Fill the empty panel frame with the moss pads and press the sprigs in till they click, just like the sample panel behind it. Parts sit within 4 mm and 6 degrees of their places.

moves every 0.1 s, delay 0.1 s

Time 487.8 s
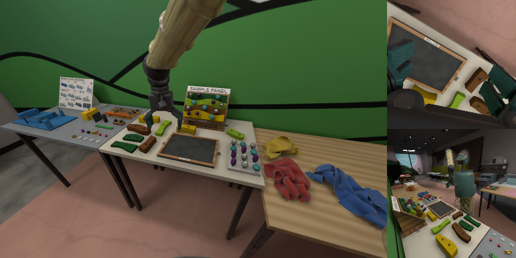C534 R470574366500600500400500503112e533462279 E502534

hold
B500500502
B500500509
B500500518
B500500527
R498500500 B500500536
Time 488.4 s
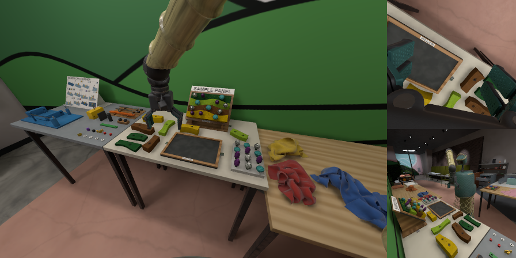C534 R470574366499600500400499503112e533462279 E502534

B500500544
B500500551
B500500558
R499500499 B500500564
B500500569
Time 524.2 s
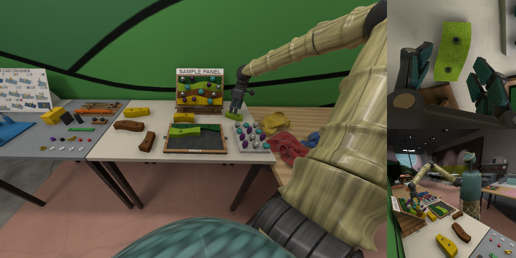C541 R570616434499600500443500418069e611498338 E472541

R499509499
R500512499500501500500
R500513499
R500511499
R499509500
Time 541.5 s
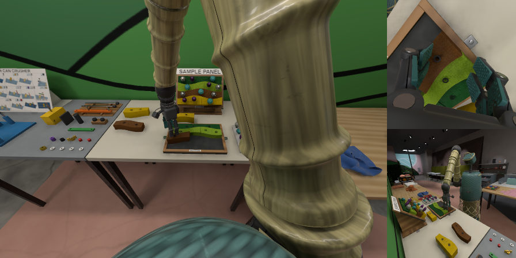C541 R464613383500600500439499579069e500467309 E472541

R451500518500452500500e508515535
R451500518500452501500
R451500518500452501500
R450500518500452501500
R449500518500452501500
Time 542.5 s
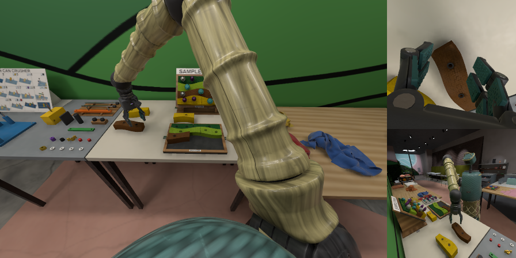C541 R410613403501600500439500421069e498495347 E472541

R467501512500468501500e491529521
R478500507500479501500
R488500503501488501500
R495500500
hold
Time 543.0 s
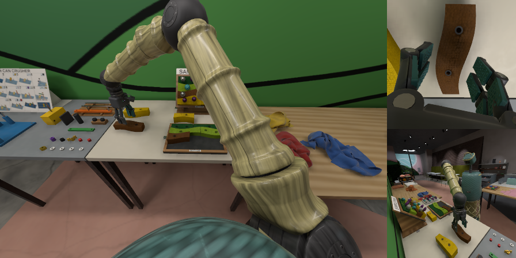C541 R400614407500600500471500404069e494505353 E472541

hold
R500504500500500500500
R501509500
R501512500
R500512499
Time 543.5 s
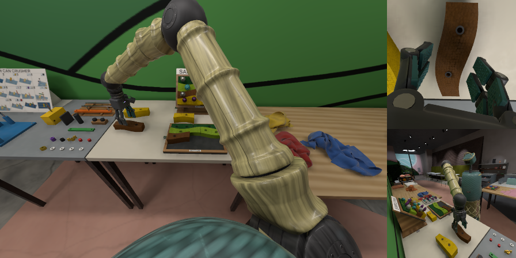C541 R400617407500600500471500404069e494506353 E472541

R500512499
R500510499
R500507500
R500504500
R500502500
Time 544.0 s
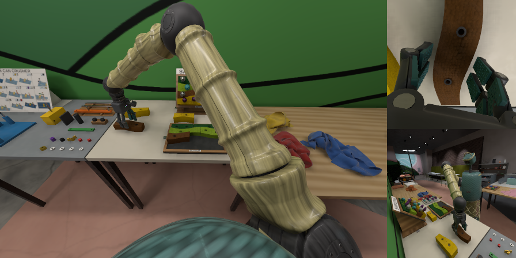C541 R400622407500600500471500404069e492508354 E472541

hold
hold
hold
R500499499500500500476
hold
hold
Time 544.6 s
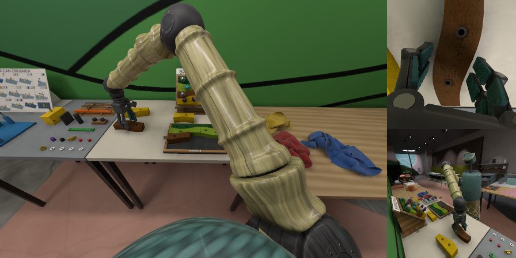C541 R400622407500600500471500404056e492508354 E472541

R500500500
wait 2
R500496500
R501488500
R507475498500505500500
R518462494500512500500
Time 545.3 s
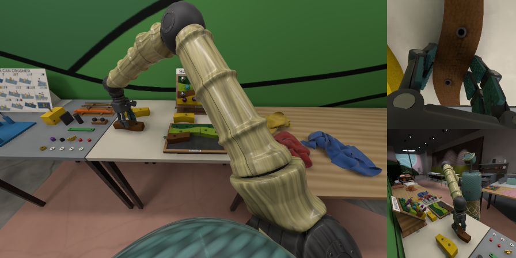C541 R400619407500600500470500405056e494505353 E472541

R531462491500522500500e526464483
R545474488500532500500
R554488486499540500500
R558495485499545500500
R559498484499547499500
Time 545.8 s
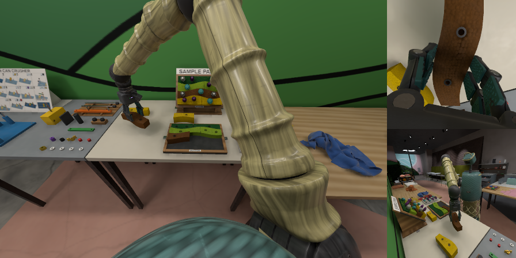C541 R422605401498600501424499435056e508483340 E472541

R560499484499547499500
R559499484499547499500
R559499484499547499500
R559499484500547499500e505477464
R559499484500548499500e503480465
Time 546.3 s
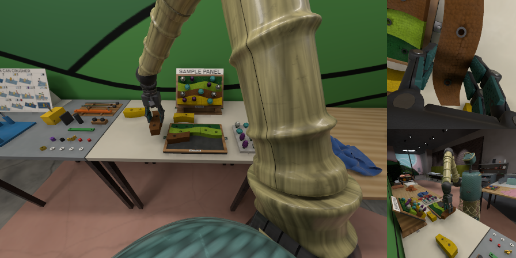C541 R454605392498600500402498519056e514468320 E472541

R559499485499547499500
R558499485499547499500
R558500485500547499500
R559500484500547499500
R558499484499546499500
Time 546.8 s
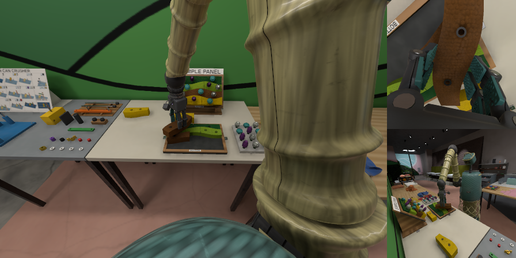C541 R486605384498600501454498589056e514460303 E472541

R558499485499545499500e493494479
R552502486500540499500e494497486
R543506488500531498500e493500494
R529507492499520498500e493502499
R515506496499510499500e495502502
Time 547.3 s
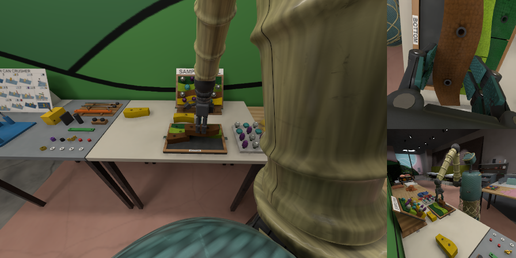C541 R514607376499600501524499597056e512458297 E472541

R506503499500504499500
R501501500
hold
hold
hold
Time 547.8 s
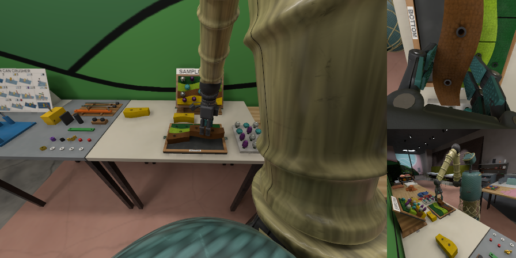C541 R516608376500600501530499596056e511459297 E472541

R500501500
R500503499
R500504499
R500504500
R500504500
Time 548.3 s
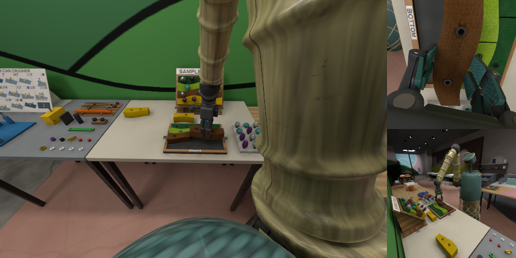C541 R516610376500600500529499596056e511459299 E472541

R500505500
R500505499
R500504499
R499504500
R499505500
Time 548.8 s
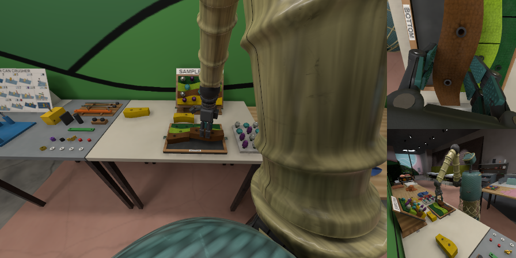C541 R516613376500600501529499596056e511460302 E472541

R500505500
R500504499
R500504499
R500505500
R500505500
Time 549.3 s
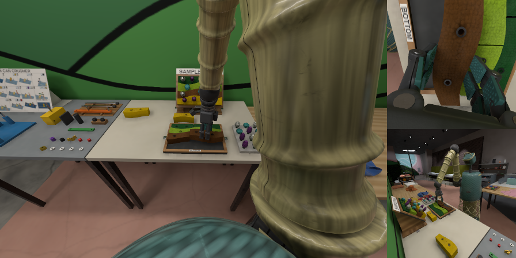C541 R516616376500600500529499596056e511461304 E472541

R500504500
R500504500
R500504500
R500505500
R500505500
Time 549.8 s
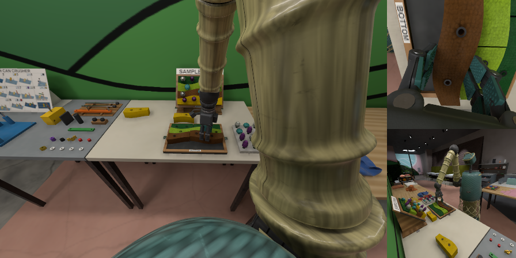C541 R516618376500600500529500596056e511462307 E472541

R500503500
hold
hold
R500499500500500500516
hold
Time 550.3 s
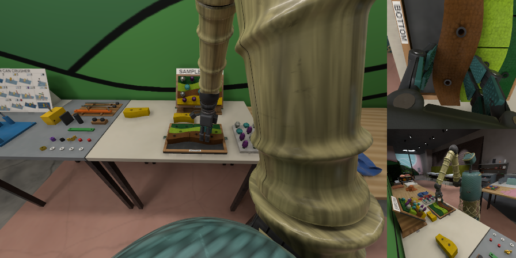C541 R516619376500600501529499596059e511462308 E472541

R500498500
R500497500
R498491501
R494486503
R482483509500499500500
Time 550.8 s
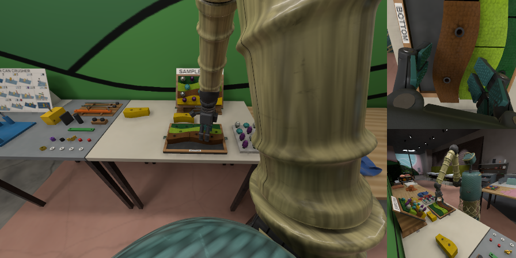C541 R515616377500600501529499596072e510461304 E472541

R468484517500498500500
R454490525500498500500
R445497529500497500500e473514510
R442501531500496500500e474517515
R442501532500496501500e473519515
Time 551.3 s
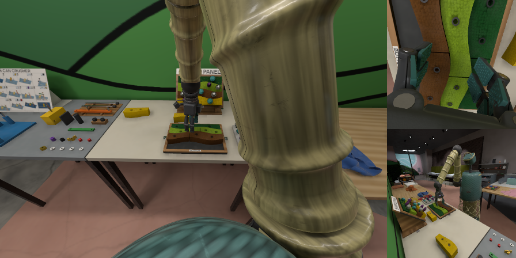C541 R491611390501600500524500597072e496467306 E472541

R442500532500495501500
R442500532501494501500
R442501531501493501500e488519523
R442501532500492501500e493519527
R443500533500492501500e487523525
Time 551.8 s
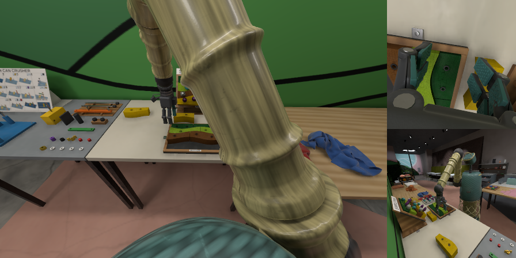C541 R459611408500600500513500599072e484479317 E472541

R442500532501493501500e483526523
R441500531501493501500e491526528
R442500531501494501500e490530530
R444501533501495501500
R442501533501495501500
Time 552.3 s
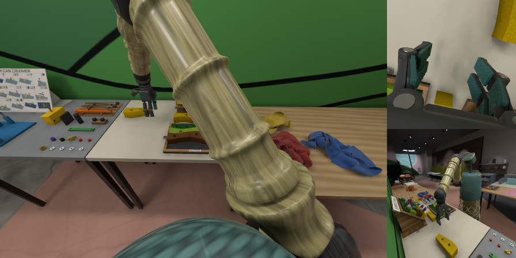C541 R427611425500600500501500600072e475495331 E472541

R441500532501496501500
R444501532501497501500
R453501528501497501500
R461501522
R476500513
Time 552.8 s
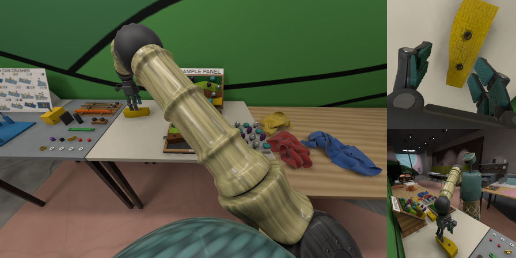C541 R400611440500600500495500600072e465522343 E472541

R490500506
R498499503
hold
hold
hold
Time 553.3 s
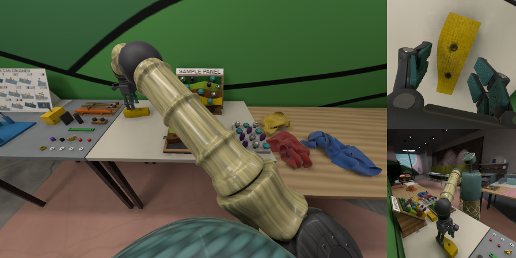C541 R397611442500600501495499600072e464525345 E472541

hold
hold
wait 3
R501504500500499500500
R502509499
R501513499
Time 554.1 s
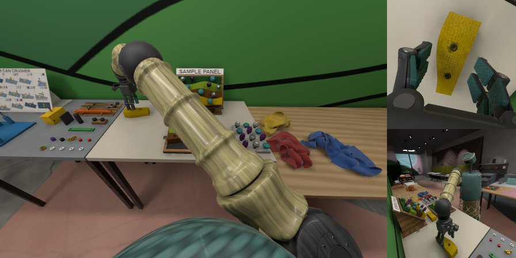C541 R398613442500600501494499600072e464525345 E472541

R500513499
R500512499
R501510500
R500507500
R500504500
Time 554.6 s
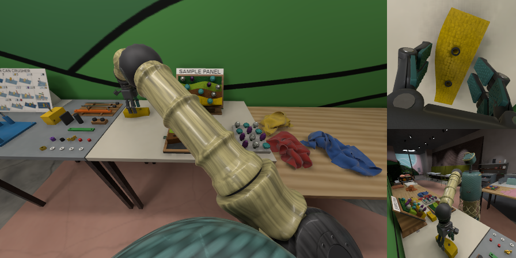C541 R398619441500600501494499600072e463528346 E472541

hold
hold
hold
R500500500500500500476
hold
hold
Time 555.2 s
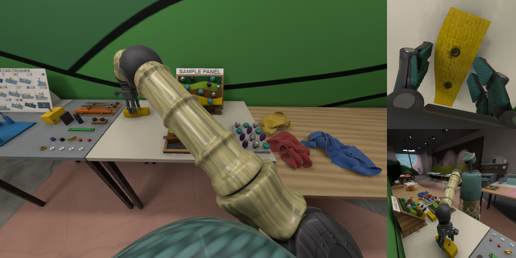C541 R398619441500600501494499600059e463528346 E472541

hold
R500496499
R500488499500499500500
R505475495500495500500
R513463489500489500500
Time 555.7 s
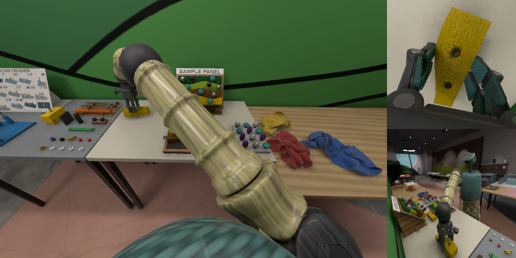C541 R399615440500600501491499600059e465524344 E472541

R524461480500480500500
R535471471500469500500
R542485465499461500500e537443484
R545494462499457499500e544449489
R546498462499454499500
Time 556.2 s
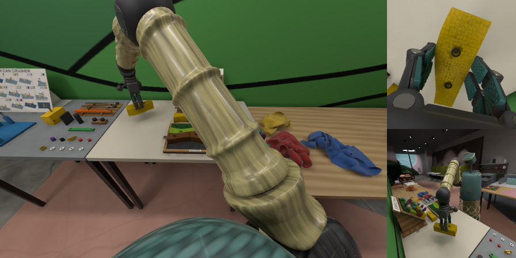C541 R417603425499600501436498577059e481495335 E472541

R546499461499453499500
R546498461499454499500
R546498461499454499500
R546499462499453499500
R546500462499453499500e564480503
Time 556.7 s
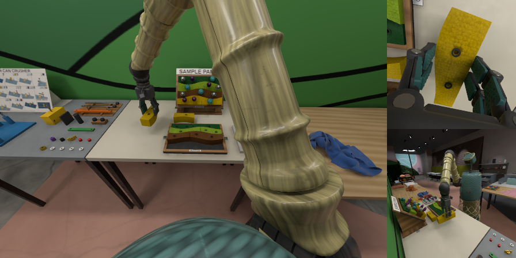C541 R442603404499600501400499500059e510476331 E472541

R546500462499453499500
R547499462499454500500
R546499462499454500500
R546499461499454499500
R546500462499454499500e568501500
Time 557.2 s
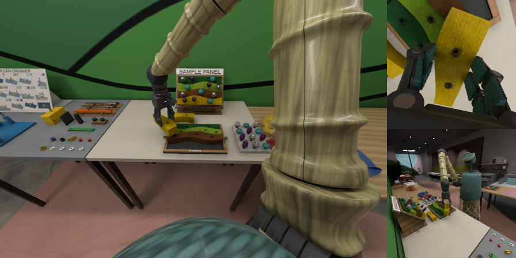C541 R467603383499600501436500423059e545470331 E472541

R545500463499456499500e570506500
R541502467499461499500e561508499
R533506473499470499500e546509500
R522508481500480499500e530507502
R511506490500489499500e514504502
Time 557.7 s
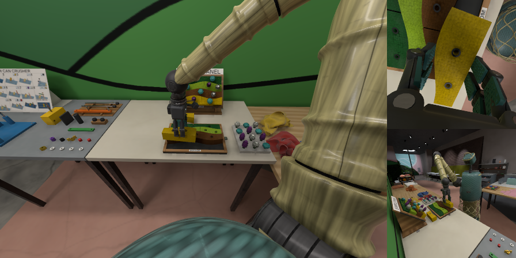C541 R486605367500600501495501400059e574473330 E472541

R504503497e505502502
R501501499e501502501
Re501500500
hold
hold
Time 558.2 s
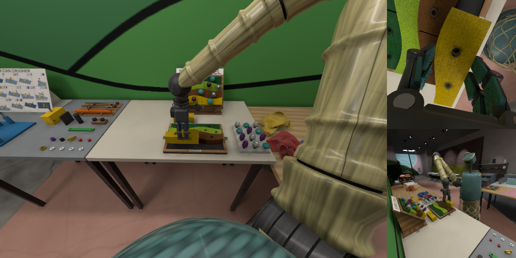C541 R487606366500600500498500400059e575474331 E472541

hold
hold
R499500500
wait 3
R500500499
R499502499500499500500
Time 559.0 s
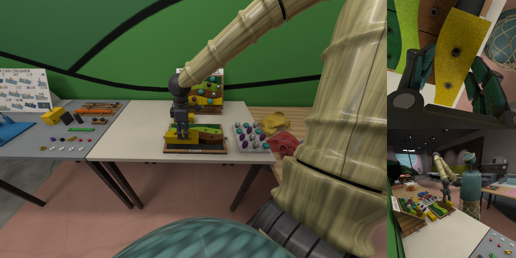C541 R487606366500600500498500400059e574474331 E472541

R499504499
R499504499
R499504499500500501500
R500505500
R500505500
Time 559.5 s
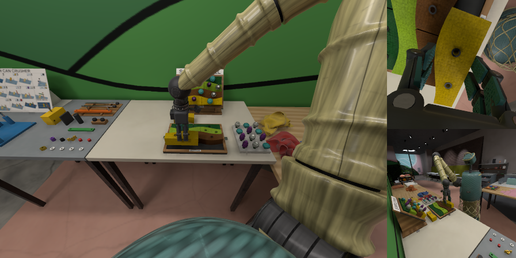C541 R487609366499600500499500400059e574474332 E472541

R500505500
R500504499
R500504499
R499505500
R499505500
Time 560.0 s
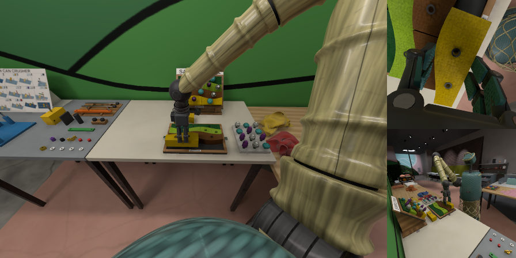C541 R487612366499600500499500400059e572475334 E472541

R499504500
R500504500
R500504500
R500505499
R500505499
